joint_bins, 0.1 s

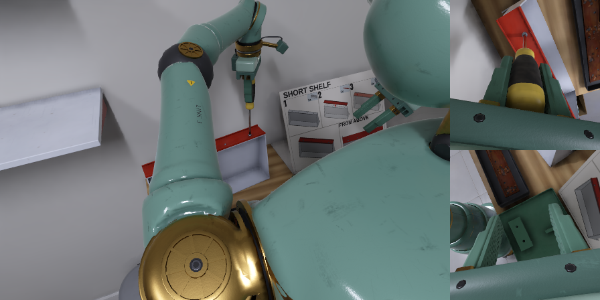R joints 83 80 -80 120 -82 70 -66, 394 -248 1141, 14 65 -75, 98 -20 1, 54. L joints 110 -2 -107 45 -101 109 -110, 565 14 1183, -1 -1 -100, -87 50 0, 29. Torso joints 421. Base. Camera -80 229 1568, 74 -15 -66, -25 -97 -7

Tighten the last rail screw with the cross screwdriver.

127 128 128 128 130 126 127 125 128 127 128 126 128 129 139 0 128 128 128 128
